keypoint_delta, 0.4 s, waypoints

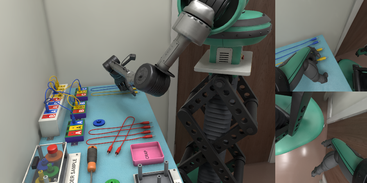R 457 869 1138, 64 73 -24, -63 68 37, 96, tips 15 -12 123, 21 106 124, 4 106 125, -13 107 122, -28 104 102. L -36 502 1073, 48 87 -12, 14 -21 -97, 41, tips 15 -7 120, 15 -83 118, 6 -44 74, -10 -40 66, -21 -39 60. Base. Camera 1319, -1 42 91, 100 3 0

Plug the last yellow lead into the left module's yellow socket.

R500500500t500500500i500500500m500500500r500500500 L502510506497507518500498498t501492487i501507490m500500500r500500500l500500500 B500500500
